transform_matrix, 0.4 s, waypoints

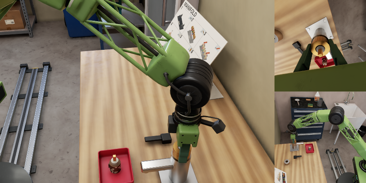R 959 -139 1001, 0 0 -100, 11 -99 0, 49. Camera 908 -646 1616, -11 77 -63, 99 15 0
matrix: 0.994 0.109 0.002 0.959 0.109 -0.994 0.002 -0.139 0.002 -0.002 -1.000 1.001; gripper: 0.049

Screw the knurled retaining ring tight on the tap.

matrix: 0.994 0.111 0.002 0.959 0.111 -0.994 0.002 -0.139 0.002 -0.002 -1.000 1.003; gripper: 0.064
